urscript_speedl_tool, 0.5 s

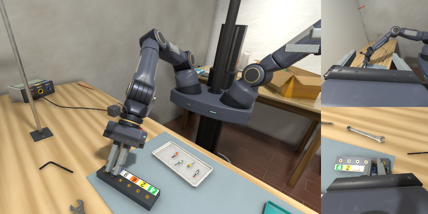R -104 360 329, -25 77 -59, -92 -1 39, 14. L 338 16 421, -95 7 30, 30 32 90, 110. Camera 405, 3 45 89, 100 -7 0

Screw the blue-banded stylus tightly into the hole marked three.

speedl(in_tool([0.005, 0.005, 0.001, 0.81, 0.01, -0.98]), a=5) # right
rq_move(222) # right
speedl(in_tool([0.000, 0.000, 0.000, 0.00, 0.00, 0.00]), a=5) # left
rq_move(0) # left
